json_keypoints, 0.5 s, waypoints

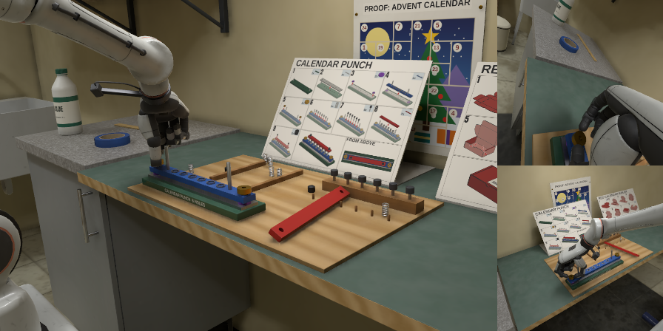R 530 243 916, 2 2 -100, 62 78 3, 15, tips 23 40 154, 26 89 156, 9 62 100, -14 58 88, -31 58 80. Base. Camera -57 -750 1229, 63 72 -28, 74 -67 -5
{"arm": {"points": [527.4, 239.9, 1035.7, 519.6, 229.0, 915.2, 541.1, 256.3, 916.3], "thumb": [23.3, 39.9, 154.0], "index": [26.0, 89.4, 155.8], "middle": [9.3, 62.4, 99.7], "ring": [-14.0, 58.0, 88.5], "little": [-30.9, 58.1, 79.7]}, "base": [0.0, 0.0, 0.000]}

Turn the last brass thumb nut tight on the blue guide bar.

{"arm": {"points": [526.7, 239.6, 1036.5, 523.5, 234.5, 916.2, 536.5, 250.6, 917.0], "thumb": [11.5, 50.7, 153.3], "index": [38.6, 79.4, 155.0], "middle": [9.3, 62.4, 98.0], "ring": [-14.0, 58.0, 88.6], "little": [-30.5, 58.2, 79.7]}, "base": [0.4, -0.1, 0.000]}
